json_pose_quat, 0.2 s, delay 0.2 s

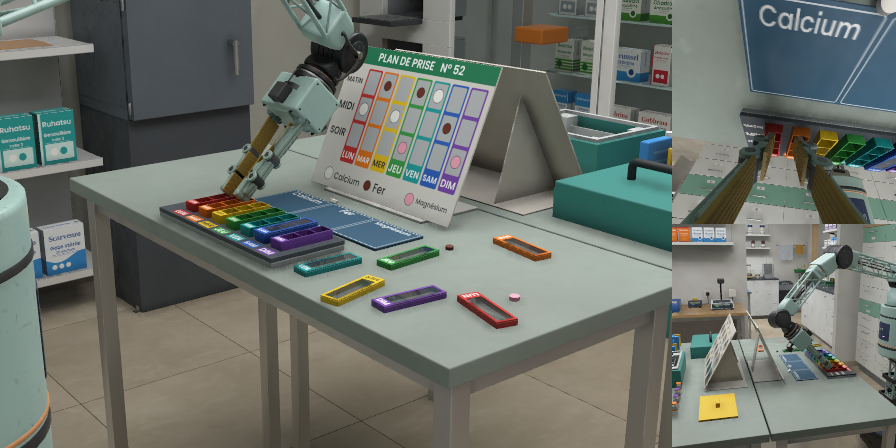R 715 429 54, -71 0 -71, 0 -100 0, 34. Base. Camera -242 -1112 546, 58 76 -30, 79 -61 -1
{"arm": {"position": [0.715, 0.429, 0.054], "rotation": [0.000, 0.923, -0.002, -0.384], "gripper": 0.034}, "base": [0.000, 0.000, 0.000]}

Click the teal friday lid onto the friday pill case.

{"arm": {"position": [0.714, 0.426, 0.051], "rotation": [-0.001, 0.924, -0.002, -0.382]}}
